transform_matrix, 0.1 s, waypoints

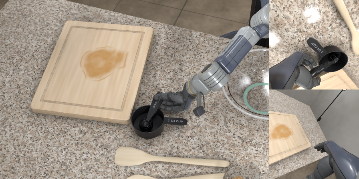R 592 2 256, 0 0 -100, 100 0 0, 96, tips 15 -12 123, 21 106 124, 4 106 125, -13 107 122, -28 104 102. L 641 503 61, 78 -56 -26, 27 -6 96, 34, tips 15 -23 124, 21 -73 125, 4 -71 126, -13 -92 122, -27 -93 108. Camera 905 1315 1264, -14 -59 -80, -93 36 -11
right matrix: 0.000 1.000 -0.003 0.592 1.000 0.000 -0.002 0.002 -0.002 -0.003 -1.000 0.256; gripper: 0.096; thumb: 0.015 -0.012 0.123; index: 0.021 0.106 0.124; middle: 0.004 0.106 0.125; ring: -0.013 0.107 0.122; little: -0.028 0.104 0.102
left matrix: 0.558 0.270 0.785 0.641 0.823 -0.060 -0.565 0.503 -0.105 0.961 -0.256 0.061; gripper: 0.034; thumb: 0.015 -0.023 0.124; index: 0.021 -0.073 0.125; middle: 0.004 -0.071 0.126; ring: -0.013 -0.092 0.122; little: -0.027 -0.093 0.108

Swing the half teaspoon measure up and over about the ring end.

right matrix: 0.000 1.000 -0.002 0.593 1.000 0.000 -0.001 0.002 -0.001 -0.002 -1.000 0.256
left matrix: 0.558 0.269 0.785 0.633 0.823 -0.060 -0.565 0.515 -0.105 0.961 -0.255 0.062; index: 0.021 -0.073 0.126; little: -0.027 -0.094 0.107
